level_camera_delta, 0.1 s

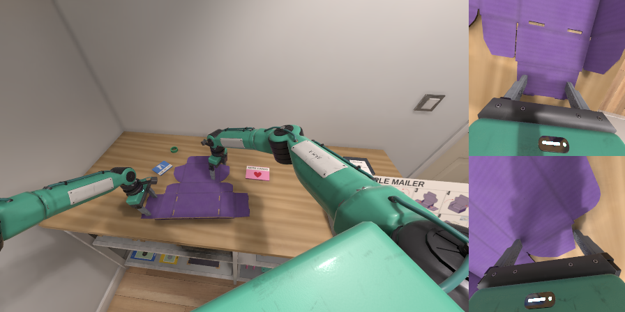R -84 728 630, -2 100 -5, 44 5 90, 110. L -383 734 427, 20 98 0, 1 0 -100, 80. Base. Head -23 45. Camera 750, 0 70 71, 100 0 0

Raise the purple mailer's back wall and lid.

R495489496498500500500 L501524500500499499500 B500500500 E501500
